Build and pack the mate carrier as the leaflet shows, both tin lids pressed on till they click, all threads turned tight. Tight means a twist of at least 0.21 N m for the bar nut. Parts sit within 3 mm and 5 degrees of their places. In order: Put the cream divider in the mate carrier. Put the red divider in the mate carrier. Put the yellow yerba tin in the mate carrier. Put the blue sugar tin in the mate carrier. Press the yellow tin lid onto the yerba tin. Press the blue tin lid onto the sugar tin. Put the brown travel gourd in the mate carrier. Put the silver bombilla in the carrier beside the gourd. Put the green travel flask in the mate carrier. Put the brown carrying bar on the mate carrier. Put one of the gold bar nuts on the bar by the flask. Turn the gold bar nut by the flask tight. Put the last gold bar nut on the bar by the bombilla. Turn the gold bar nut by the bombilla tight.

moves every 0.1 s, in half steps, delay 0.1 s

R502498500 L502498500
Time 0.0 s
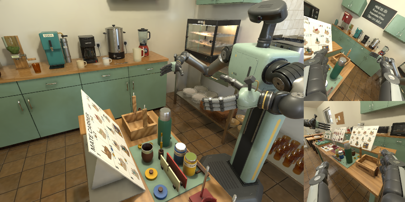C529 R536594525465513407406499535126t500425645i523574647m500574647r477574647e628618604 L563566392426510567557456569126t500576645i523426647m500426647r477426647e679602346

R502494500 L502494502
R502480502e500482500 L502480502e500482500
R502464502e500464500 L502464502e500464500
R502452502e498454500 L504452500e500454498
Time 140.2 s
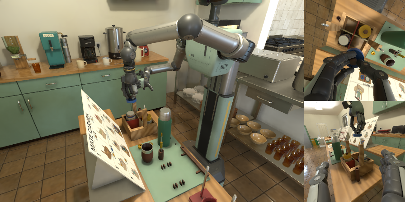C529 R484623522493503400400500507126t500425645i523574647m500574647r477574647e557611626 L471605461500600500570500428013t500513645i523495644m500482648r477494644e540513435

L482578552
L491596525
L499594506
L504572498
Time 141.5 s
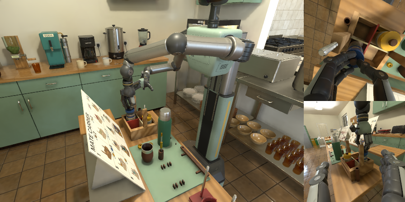C529 R484623522493503400400500507126t500425645i523574647m500574647r477574647e557611626 L467631473500600500568500427013t500513645i523495644m500482648r477494644e531532446

hold
hold
hold
L504498498t500490496m500519492
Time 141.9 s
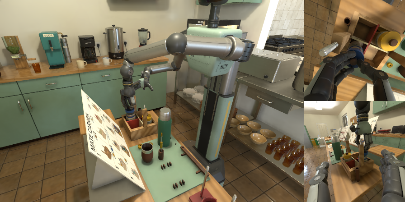C529 R484623522493503400400500507126t500425645i523574647m500574647r477574647e557611626 L467631473500600500568500427013t500514645i523494644m500483648r477494644e531532446

L504498496
hold
L504498498
hold
hold
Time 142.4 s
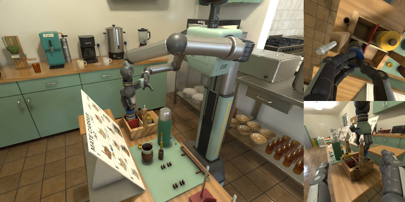C529 R484623522493503400400500507126t500425645i523574647m500574647r477574647e557611626 L467631473500600500568500427013t500514645i523494644m500483648r477494644e532532445

L508504497500498502500
L510512497500498504500
L510518497
L506518497
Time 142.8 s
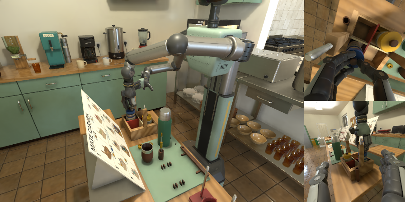C529 R484623522493503400400500507126t500425645i523574647m500574647r477574647e557611626 L468634472499600500569501428013t500514645i523494644m500483648r477494644e532533443

L504518500
L502516502
L502514500500500502500t500489496i500501500m500520492r500501500
L502510498
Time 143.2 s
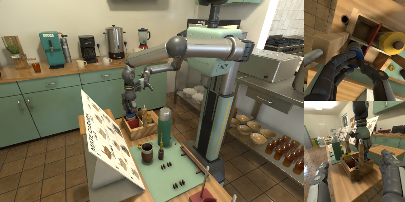C529 R484623522493503400400500507126t500425645i523574647m500574647r477574647e557611626 L467638472498600500569501428013t500514645i523494644m500483647r477494644e532536443

L504510498
L504514500
L504518500t500490496m500517493
L504520500
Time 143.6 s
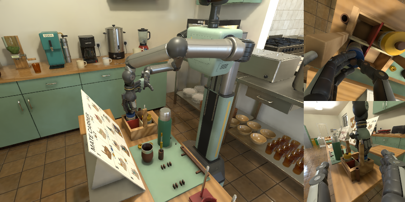C529 R484623522493503400400500507126t500425645i523574647m500574647r477574647e557611626 L467638472498600500569502428013t500514645i523495644m500483647r477495644e532536443

Lt500486494m500514496r500499500
Lt500485493i500501500r500501500
Lt500483493m500516496
Lt500483492i500502499r500502499
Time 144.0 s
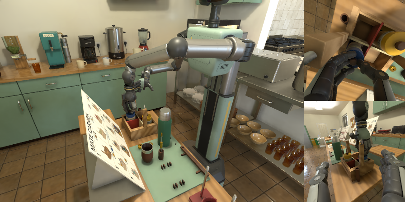C529 R484623522493503400400500507126t500425645i523574647m500574647r477574647e557611626 L467638472498600501569502428013t500513644i523495644m500482647r477495644e532537443

L504518500t500487495m500513497
L504510500t500496498i500499500m500504499r500499500
L504502500t500501500m500500501
L504498500i500498501m500499500r500498501
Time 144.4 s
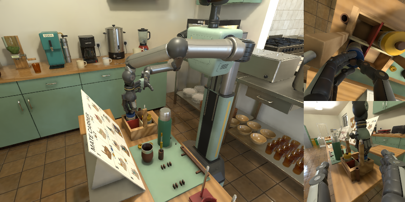C529 R484623522493503400400500507126t500425645i523574647m500574647r477574647e557611626 L467638472498600501569502428014t500514644i523496643m500482647r477496643e532536443

L504496500t500501500i500498501m500499500r500498501
L504492500t500501500i500498501m500499500r500498501
L504488500t500503500i500496500m500497500r500496500
L504488500t500507500i500489501m500494500r500489501
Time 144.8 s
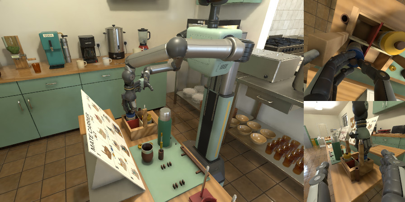C529 R484623522493503400400500507126t500425645i523574647m500574647r477574647e557611626 L467637472498600501569502428018t500516645i523493644m500480647r477493644e532535443

L504492500t500507500i500487501m500495499r500488501
Lt500505500i500489502m500498499r500489502
Lm500501499
Li500497501m500502500r500496501
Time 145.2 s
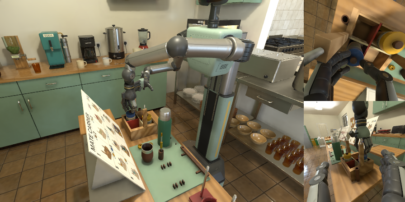C529 R484623522493503400400500507126t500425645i523574647m500574647r477574647e557611626 L468636472498600501569502428028t500523645i523481646m500476646r477481646e532535442

Lm500502500
L504494500t500502500i500497500m500499500r500497500
L504480498t500506500i500493500m500495500r500494500
L501464492t500509500i500490500m500492500r500491500
L496462462500506500500t500511500i500489500m500490500r500489500
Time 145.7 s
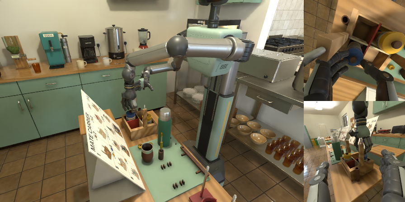C529 R484623522493503400400500507126t500425645i523574647m500574647r477574647e557611626 L468634472498600501569502428033t500526645i523476646m500475647r477476646e532533442

L490472429500514498500t500512500i500489500m500489500r500488500e508478485
L493486404500518498500t500512500i500489500m500488500r500488500e509486477
L500498393500520500500t500511500i500490500m500490500r500490500e514494462
L514506390500520500500e519496452
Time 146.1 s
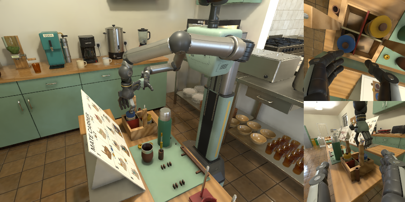C529 R484623522493503400400500507126t500425645i523574647m500574647r477574647e557611626 L466629457499600501561501421059t500539645i523462646m500462647r477462646e535529435

L528506392500522500500e526494443
L543506399500522500500e533502432
L551506400500520500500e538502429
L555506401500520498500e543506431
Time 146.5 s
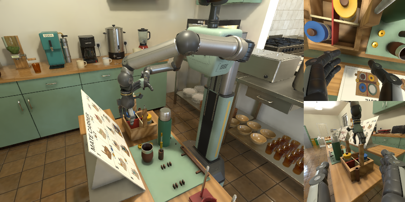C529 R484623522493503400400500507126t500425645i523574647m500574647r477574647e557611626 L470630436499600501549501413069t500544645i523458646m500458647r477458646e540528425

L558506403498520498500e547508432
L564506406498520500500
L567508412500520500500e555506435
L568510422500518498500e552506446
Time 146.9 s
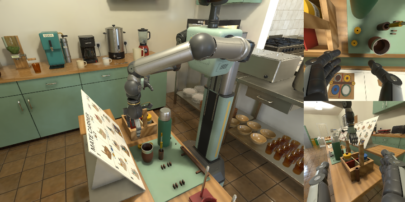C529 R484623522493503400400500507126t500425645i523574647m500574647r477574647e557611626 L484632413500600500534500406069t500544645i523458646m500458647r477457646e555529405

L565514432500516498500e549506454
L545522457500510500500e533520468
L520528482500504500500e512530485
L506522495e500526496
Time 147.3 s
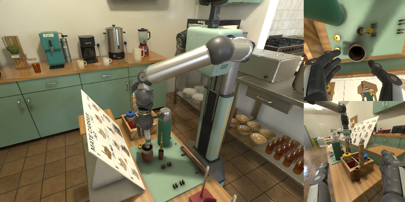C529 R484623522493503400400500507126t500425645i523574647m500574647r477574647e557611626 L495636401500600501524501403069t500544645i523458646m500458647r477457646e562532398

hold
hold
L502496502
hold
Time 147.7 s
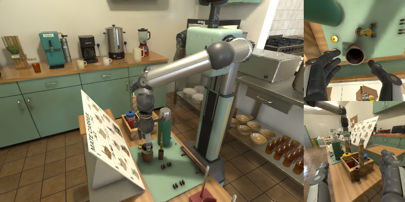C529 R484623522493503400400500507126t500425645i523574647m500574647r477574647e557611626 L495639401501600501524500403069t500544645i523458646m500458647r477457646e562533397

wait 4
L502498502
hold
hold
hold
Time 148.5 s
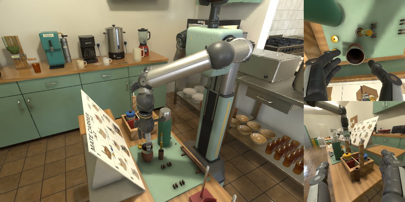C529 R484623522493503400400500507126t500425645i523574647m500574647r477574647e557611626 L495638401501600500524500403069t500544645i523458646m500458647r477457646e562533397

L502510500498502500500
L504520500498504500500
L506528499
L506530499
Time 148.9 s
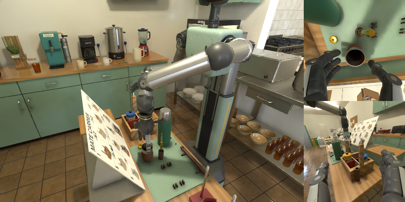C529 R484623522493503400400500507126t500425645i523574647m500574647r477574647e557611626 L496642401501600500523499403069t500544645i523458646m500458647r477457646e562535398

L504528500
L502522500
L502512502
hold
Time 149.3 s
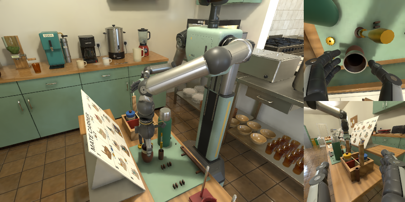C529 R484623522493503400400500507126t500425645i523574647m500574647r477574647e557611626 L496647401501600500523500403069t500544645i523458646m500458647r477457646e561539398

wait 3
Lt500496500i500504500m500504500r500504500
Lt500493500i500507500m500507500r500507500
Lt500490500i500510500m500510500r500510500
Lt500488500i500511500m500511500r500511500
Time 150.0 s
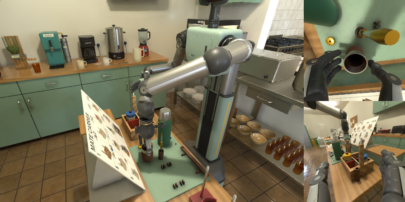C529 R484623522493503400400500507126t500425645i523574647m500574647r477574647e557611626 L496647401501600500523499403061t500540645i523462646m500462647r477462646e561539398

Lt500493499i500504500m500504500r500504500
Lt500484497i500506499m500507499r500506499
Lt500474492i500510498m500514497r500510498
Lt500475491i500511497m500517496r500511497
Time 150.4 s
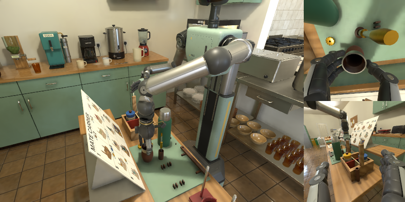C529 R484623522493503400400500507126t500425645i523574647m500574647r477574647e557611626 L496647401501600500523499403051t500534645i523469646m500465647r477469646e561539398

Lt500475492i500514497m500524495r500512498
Lt500478494i500513497m500524495r500510498
Lt500481495i500512498m500522496r500508499
Lt500482495i500510498m500520496r500506499
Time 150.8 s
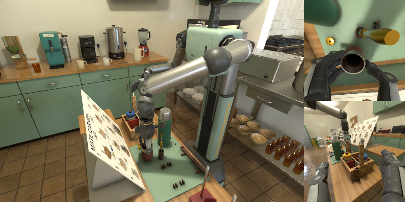C529 R484623522493503400400500507126t500425645i523574647m500574647r477574647e557611626 L496647401501600500523499403049t500531644i523471646m500464647r477474646e561539398

Lt500483495i500508498m500518496r500504499
L502488500t500485497i500507499m500517497r500503500
L502472500i500506499
L496446504500502500500t500486497
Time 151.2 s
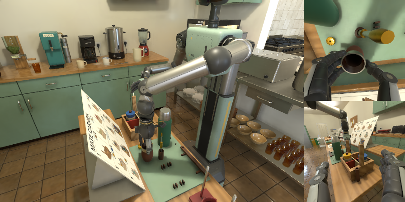C529 R484623522493503400400500507126t500425645i523574647m500574647r477574647e557611626 L496645401501600500523499403049t500532645i523472646m500465647r477474646e561537398

L489422509500506500500m500516497r500502499
L472410523500510500500t500486497i500505499
L454414539500516498500t500487497m500515497e459454545
L444428559500522498500e444460561
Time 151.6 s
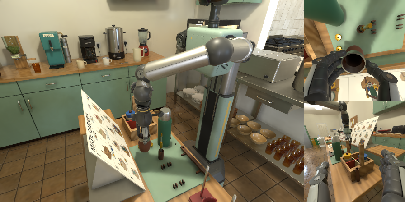C529 R484623522493503400400500507126t500425645i523574647m500574647r477574647e557611626 L490628405501600500515500401049t500532645i523472646m500465647r477474646e558528402

L446440574500526500500e448470560
L457452587500526500500e456476557
L469458596500526500500e462478555
L479466603500524500500e467482550
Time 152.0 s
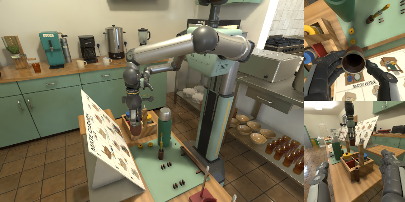C529 R484623522493503400400500507126t500425645i523574647m500574647r477574647e557611626 L479617424501600499496499400049t500532645i523472646m500465647r477474646e549521414

L486470608500524500500e471482550
L492478608500524500500e472484551
L496482611502526500500
L504486608502526500500
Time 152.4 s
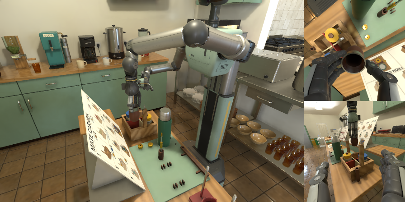C529 R484623522493503400400500507126t500425645i523574647m500574647r477574647e557611626 L476612447501600499478499403049t500532645i523472646m500465647r477474646e543518424

L514494609502526500500
L526504606500524500500
L536516603500524500500
L538532590502522500500
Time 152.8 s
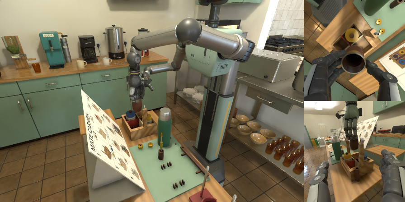C529 R484623522493503400400500507126t500425645i523574647m500574647r477574647e557611626 L481613471501600499459500409049t500532645i523472646m500465647r477474646e539517432

L534554569502516502500
L525560543502512500500e484530518
L512552519
L505532506
